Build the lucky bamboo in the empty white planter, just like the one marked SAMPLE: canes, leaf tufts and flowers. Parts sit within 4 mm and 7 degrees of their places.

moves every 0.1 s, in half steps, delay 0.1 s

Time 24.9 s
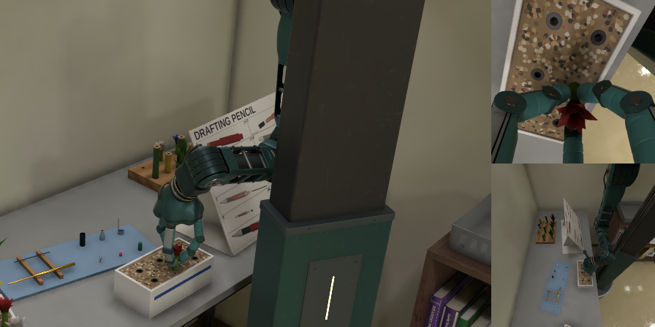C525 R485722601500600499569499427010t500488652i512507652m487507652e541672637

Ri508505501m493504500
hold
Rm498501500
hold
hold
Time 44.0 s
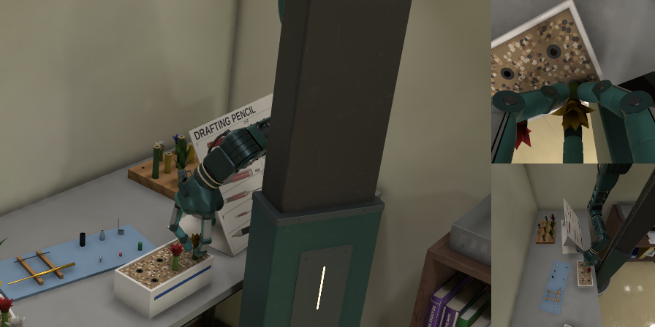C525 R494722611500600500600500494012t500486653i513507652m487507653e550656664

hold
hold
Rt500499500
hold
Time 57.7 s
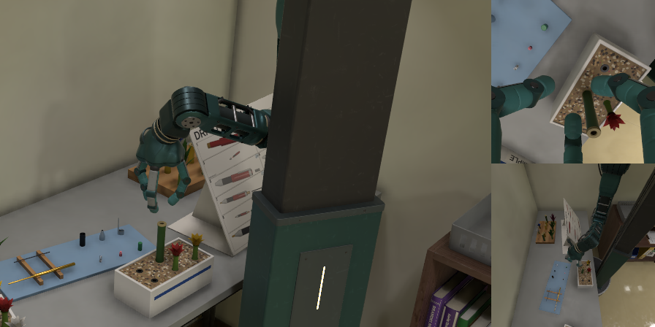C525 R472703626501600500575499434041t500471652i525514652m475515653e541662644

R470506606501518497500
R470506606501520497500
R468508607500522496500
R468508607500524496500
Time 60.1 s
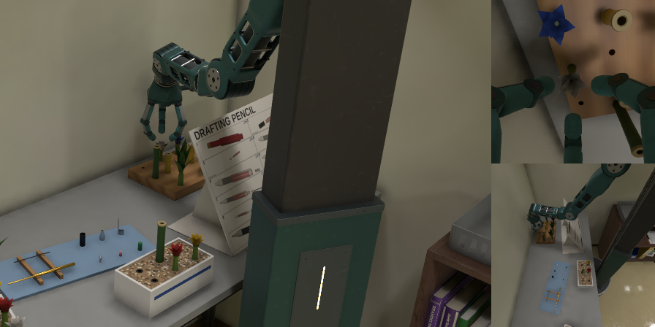C525 R464719744500600500514500401041t500471652i525514652m475515653e505650674

hold
R500504500
R500518500
R500536500
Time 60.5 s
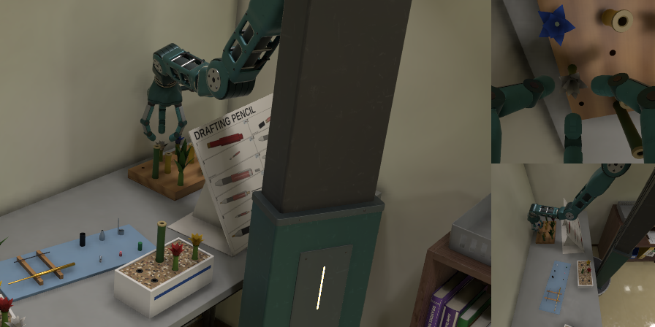C525 R464719744500600500514500401041t500471652i525514652m475515653e505650674

R499548503
R499550503t500502500i498499500m503498500
R500540500t500508500i493496500m508496500
R500526500t500507500i495497500m505497500
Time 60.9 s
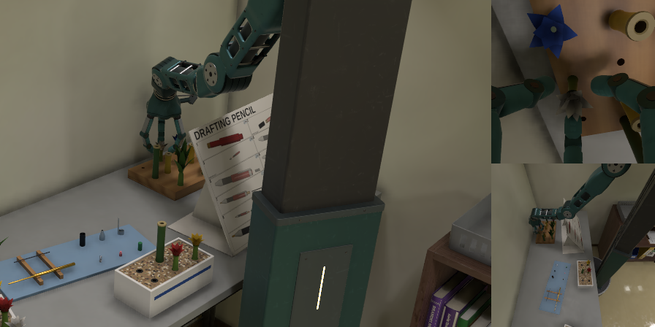C525 R464729744500600499514499401039t500472652i524514652m476514653e503648676

R500512500t500504499i495497498m506497498
Rt500501500i498499500m502499500
Rt500504500i496498500m504498500
Rt500503501i498499501
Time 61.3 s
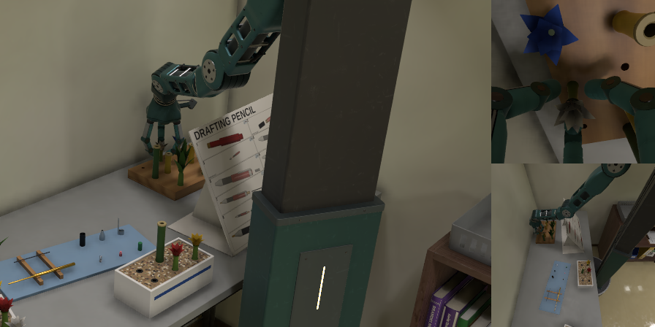C525 R464732744500600500514500401026t500478652i519511651m482510652e502647678

Rt500504500i496498500m504497500
Rt500505500i496498500m504497500
Rt500505500i496498500m504497500
Rt500505500i496498500m505497500
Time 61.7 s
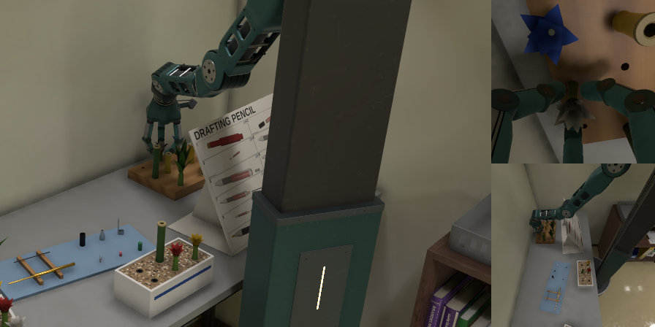C525 R464732744500600500514500401016t500484652i515508652m486508653e502647678

Rt500505500i496498500m505497500
Rt500505500i496498500m505497500
Rt500501500i496498500m501499500
Rt500502499i498499499m503498498
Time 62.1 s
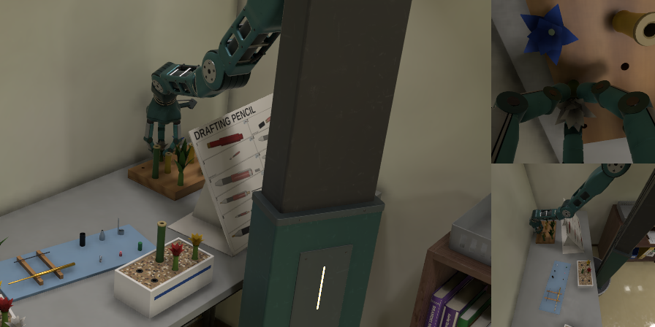C525 R464732744500600500514500401008t500488653i511507653m490506653e502647678

Rt500505497i494496496m508496495
Rt500508496i491495494m511493493
Rt500507497i493496496m509495495
Rt500506497
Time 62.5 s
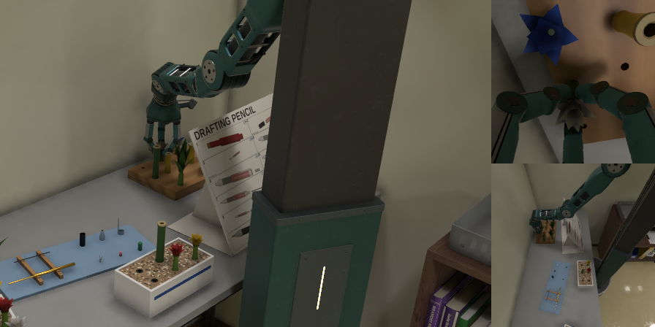C525 R464732744500600500514500401005t500489652i510506652m491505652e502647678

Rm508495496
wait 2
R500492500
R500484500
R500474500
R499466498
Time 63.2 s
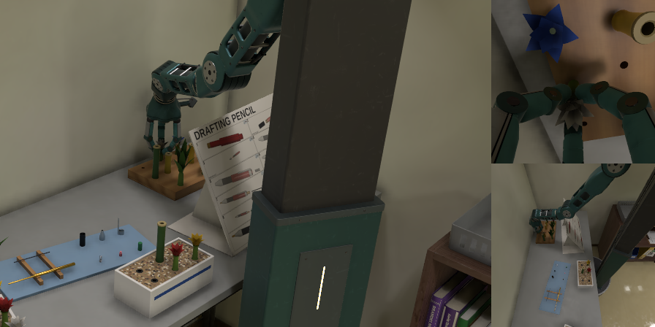C525 R464730744500600500514500401005t500489652i510506652m491505653e503648677

R493454488499498498500
R486446473499496498500
R476442450499492498500
R470442425497490499500t500507496i492495495m509494494
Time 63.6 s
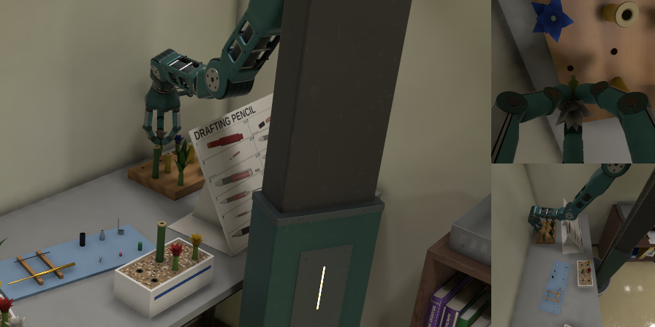C525 R463721742500600500516500401005t500489652i510506652m491505653e505651673

R468448409497490499500t500508496i491494495m510494494
R471456402499490498500i490494494m511493493
R474464399499490498500m510493494
R476470395497490499500m510493494
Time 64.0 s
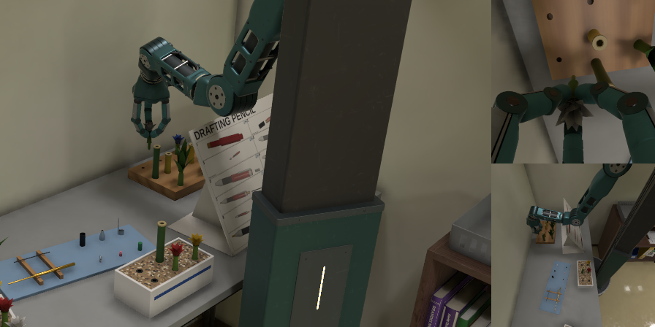C525 R457711727501600499522499402004t500489652i510506652m492505652e507656661

R478474394497490499500i491494495m510493494
R482478392497490499500
R485482390499490498500
R489486388499490498500
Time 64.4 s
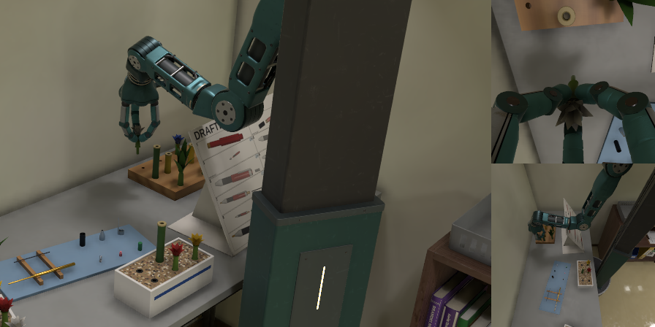C525 R452704702502600499530499405004t500489652i510506652m492505652e511659651

R491488389500490500500
R494490390498490501500
R499492390498490501500
R502494388499490498500
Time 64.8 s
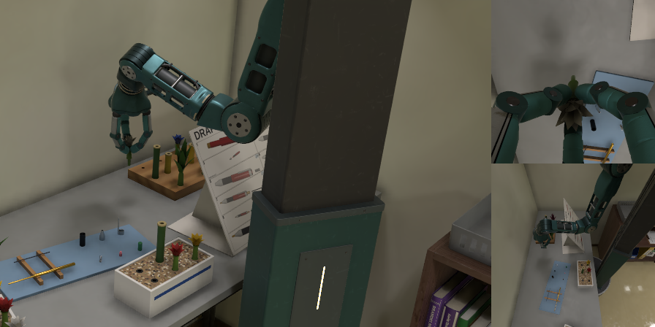C525 R450701679502600500537499407004t500489652i510506652m492505652e516661643

R504498387499490498500
R507500388498490501500
R509502389498490501500
R515504391500488500500
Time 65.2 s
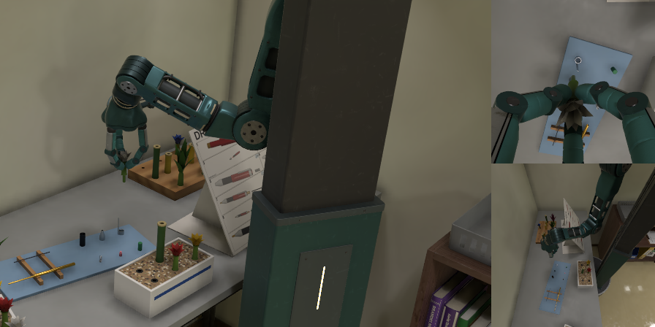C525 R450700655502600500544499410004t500489652i510506652m492505652e520662638

R519506390500488500500
R524508390498488501500
R527510393497488499500
R533512395497486499500i491494495m510493494
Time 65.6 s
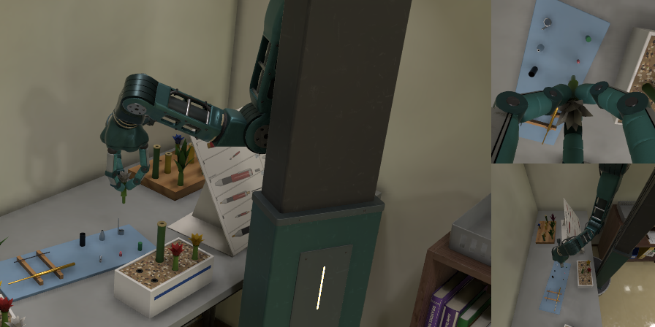C525 R454701632501600501551501414004t500489652i510506652m492505652e523662635

R537514395498486501500i491494495m510493494
R543516396498486501500i491494495m510493494
R547518401497486499500i491494495m510493494
R553522407497484499500i491494495m510493494
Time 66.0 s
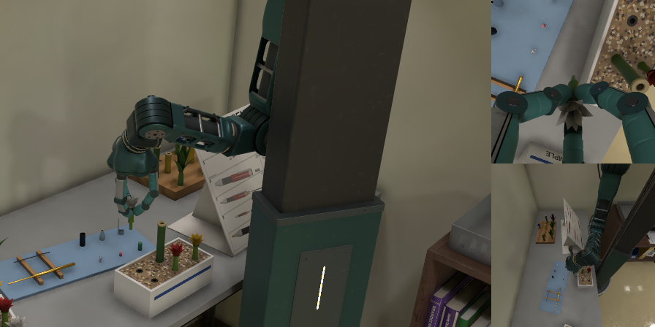C525 R461704609500600501559501420004t500489652i510506652m492505652e524662632

R556524417497484499500i491494495m510493494
R552524432497486499500i491494495m510493494
R541520454497490499500i491494495m510493494
R526516473i491494495m510493494
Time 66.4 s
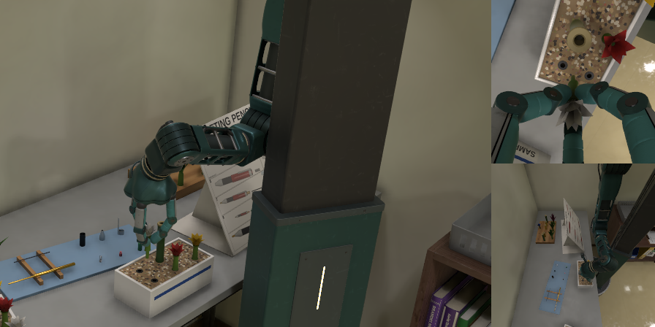C525 R472709592500600501568501426004t500489652i510506652m492505652e525662630

R514510488499498498500t500506497i495495496m506494496
Ri495495496m506494496
Ri495495496m506494496
R498500501i494495497m506494496
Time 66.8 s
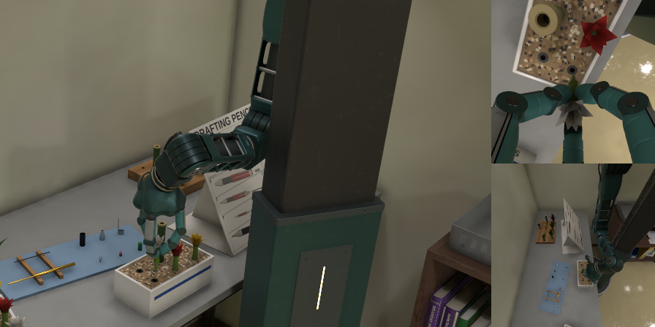C525 R476711588500600500570500428004t500489652i510506652m491505652e525662629

Ri495495497m506494496
Ri495495497m506494496
R499506498i494495497m506494496
R498516496i494495497m506494496
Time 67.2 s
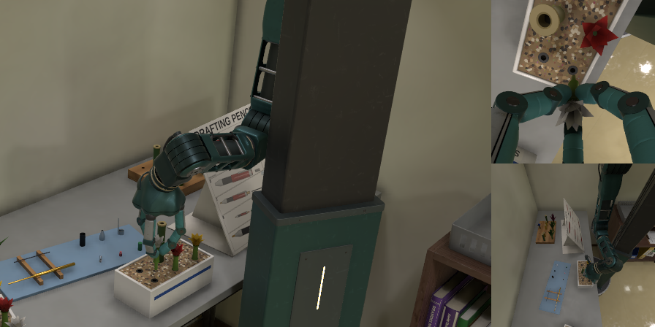C525 R476711588500600500570500428005t500489652i510506652m491505652e525662629

R496522497i494495497m506494496
R496524497i494495497m506494496
R499522498i494495496m506494496
R500516500i494495496m506494496
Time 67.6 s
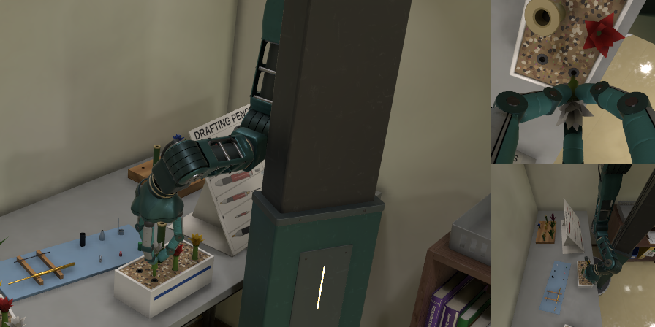C525 R475715588501600500570500428005t500489652i510506652m491505652e525662629

R500512500i494495496m506494496
R500510500i495495497m506494496
R500508500i495495497m506494496
Ri495495497m506494496
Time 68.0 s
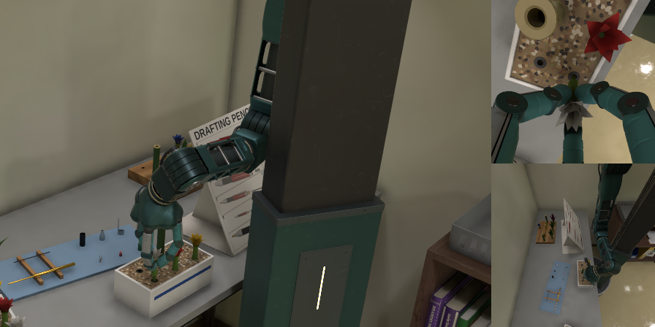C525 R475718587501600500570500428005t500489652i510506652m491505652e525662629

Ri495495497m506494496
Ri495495497m506494496
Ri495495497m506494496
R500502500i495495497m506494496
R500508500i495495497m506494496
R500512500i495495497m506494496
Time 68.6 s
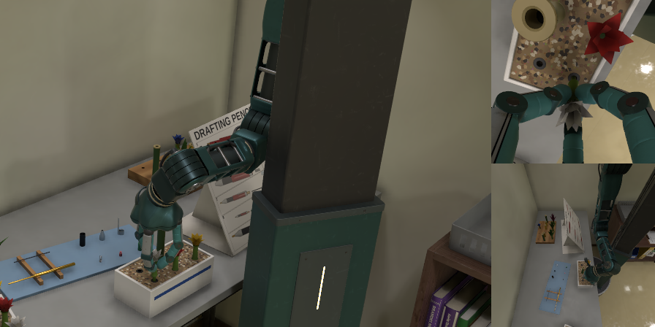C525 R475719587500600500570500428005t500489652i510506652m491505652e525662629

R500514500i495495497m506494496
R500514500i495495497m506494496
R500512500i495495497m506494496
Rt500503499i497498499m503497498
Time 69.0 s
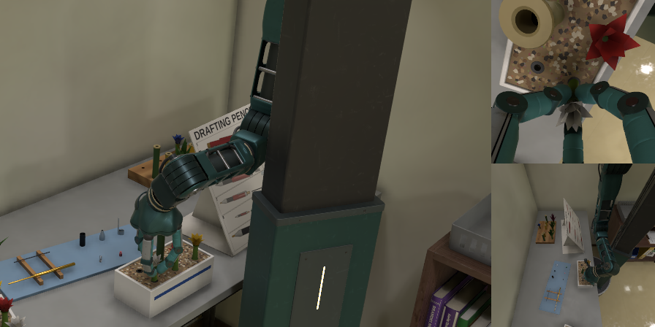C525 R475722588500600500570500428005t500489652i510506652m491505652e525662629

Rt500499500i499500500m500500501
R499502498i501500500m499500500
Rt500498500i501501500m499501500
Ri502501499m498501499
Rt500497500i502501500m497502500
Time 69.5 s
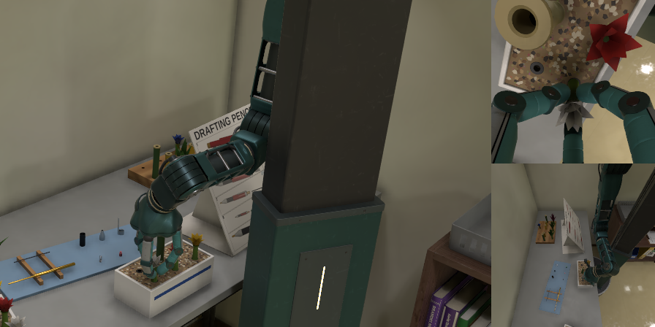C525 R475722587500600500570500428008t500487652i511506652m490506653e525662629

Rt500492500i508505500m491505500
Rt500490500i510506500m490506500
Ri507504500
Rt500496500
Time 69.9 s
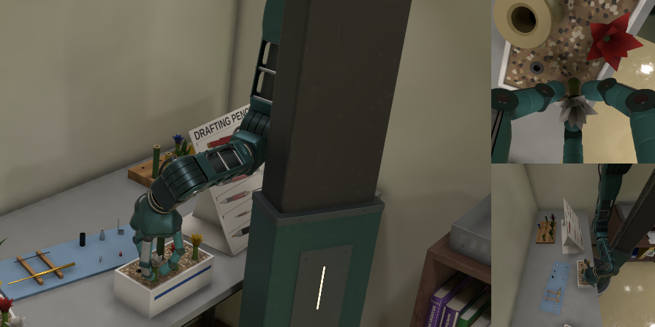C525 R475723587500600500570500428023t500480652i517510652m483510652e525662629

hold
hold
hold
hold
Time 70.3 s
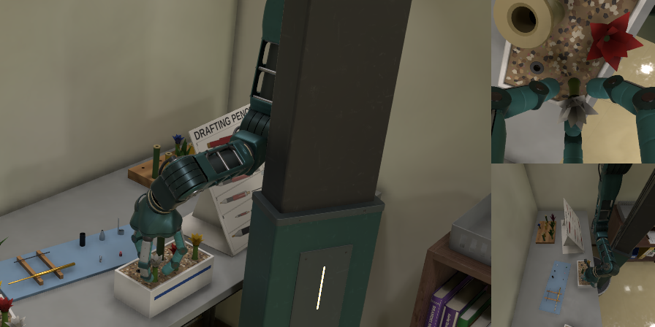C525 R475723587500600500570500428031t500476652i521512652m479512652e525662629

hold
hold
hold
hold
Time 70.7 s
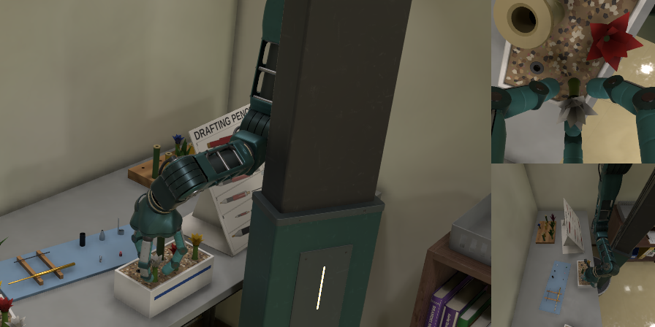C525 R475723587500600500570500428031t500476652i521512652m479512652e525662629

hold
hold
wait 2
R500496500t500495500i505503501m496503500
R500490500
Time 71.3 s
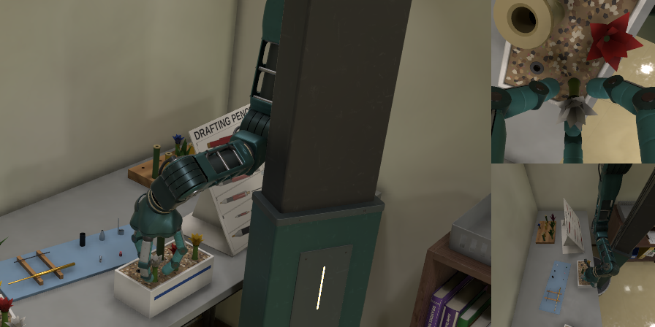C525 R475723587500600500570500428031t500476652i521512652m479512652e525662629

R501484502
R501478502
R500468500
R498460501t500503500i497498500m502499500
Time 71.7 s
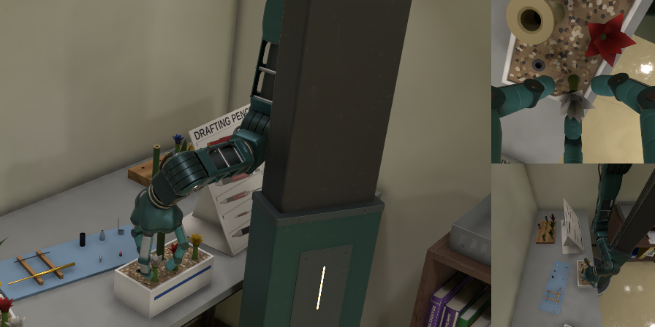C525 R475720588500600500569500428041t500471652i525514653m475514652e525662629

R489460510497504504500t500502499i497498499m503498499
R479462525497510506500t500505498i493496497m507496497
R464468548497520506500t500503500i498499500m503498500
R450472567496530505500t500502500i497498499m502499500
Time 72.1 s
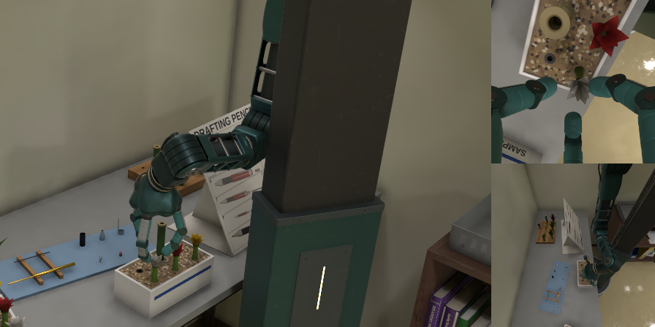C525 R474712589499600499568500427036t500473652i523513652m477513652e525662630

R443478584497536504500t500498501i501501501m498501501
R442482592500538504500t500500501i499499500m501500500
R445486597500540504500t500504499i495497498m505497498
R450490599501540502500t500501500i500500501m501500500
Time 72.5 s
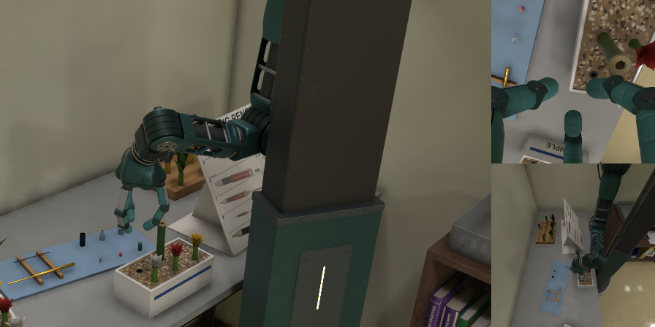C525 R462706606495600497547500412032t500475652i520512652m479512652e524662632

R457494604501540502500i502501501m499501501
R463496605503538501500t500498501
R468496607502538499500
R473496611502540499500
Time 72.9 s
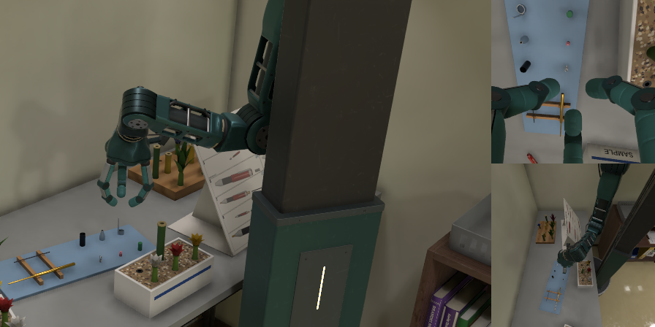C525 R453705628493600498521500402030t500476652i520512652m480512652e521662634

R482500611502540499500
R487500613503538496500
R496502613503538496500
R501502613501538497500
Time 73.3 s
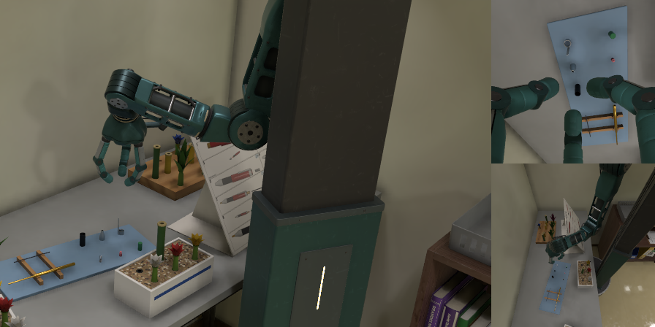C525 R449704651495600500492500400031t500476652i521512652m479512652e515661637

R508504613500540496500
R514504612500538496500
R520504611500538496500
R524506610500538496500
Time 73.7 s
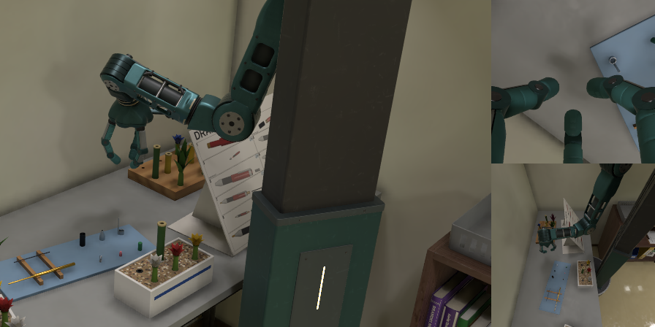C525 R451705675498600500465499406031t500476652i521512652m479512652e509660643

R527506608501540497500
R534508607501540497500
R536512603501538497500
R540514601499538498500
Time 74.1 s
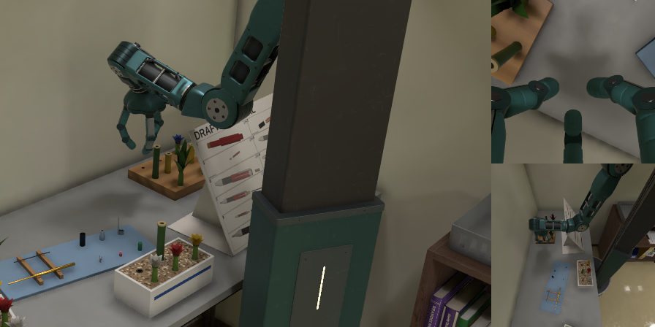C525 R457706698500600499440500420031t500476652i521512652m479512652e504657653

R540518597500538500500
R540524594502538499500
R537534578502534499500
R530540561503528501500
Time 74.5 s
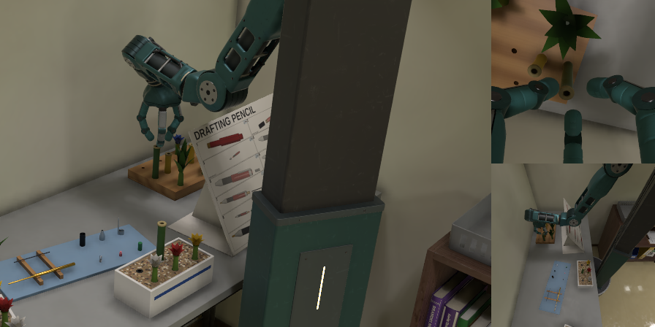C525 R465710716500600498422499437031t500476652i521512652m479512652e501653665

R520540537503518501500
R508532516503510501500
R502518504
R500506500
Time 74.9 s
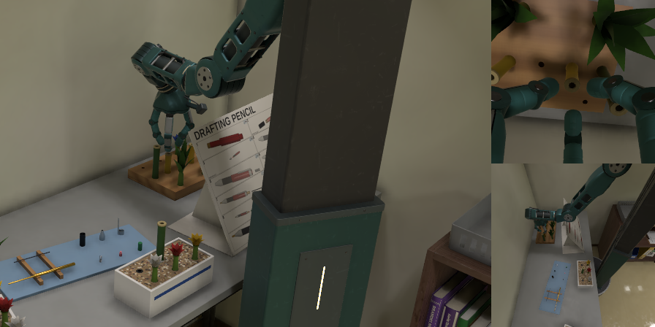C525 R470718728500600499412500453031t500476652i521512652m479512652e499649672

hold
hold
R500514500
R500530500t500503500i498499500m502499500
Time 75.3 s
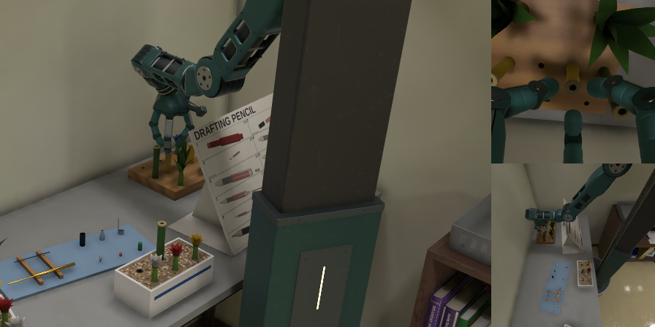C525 R470719728500600500412500453031t500476652i521512652m479512652e499649672

R500538500t500502499
R498536501t500505498i494496498m506496498
R500530500t500503500i497498500m502499500
R499520498t500502500i497498499m503499499
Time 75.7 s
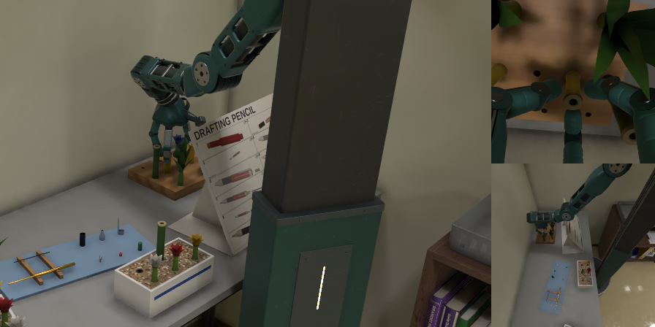C525 R470727728500600500412500453023t500479651i517510651m483510651e497647674

R500510500t500499501i501500501m499500501
Rt500501500i499499500m501499500
Rt500504499i495497498m505497498
Rt500501500i499499500m501499500
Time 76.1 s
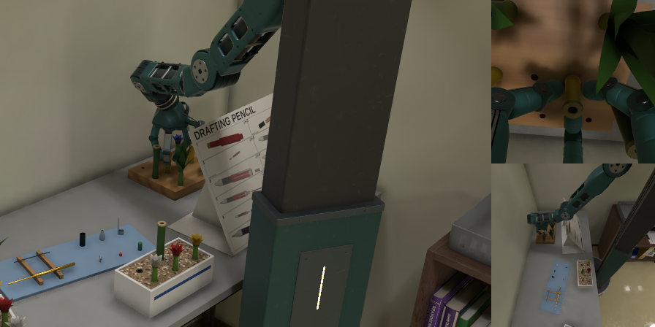C525 R470729728500600500412500453021t500480652i516509652m484509652e496646675

Rt500503499i496497498m504497498
Rt500502501i499499502m501499502
Rt500503501
Rt500499500i501501500m499501500
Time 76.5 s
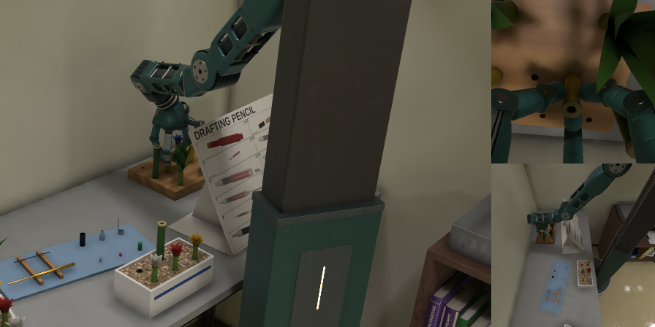C525 R470729728500600500412500453015t500483652i513508652m486508652e497646675

Rt500502498i496498497m504498497
Rt500505496i492495494m508495494
Rt500507497
hold
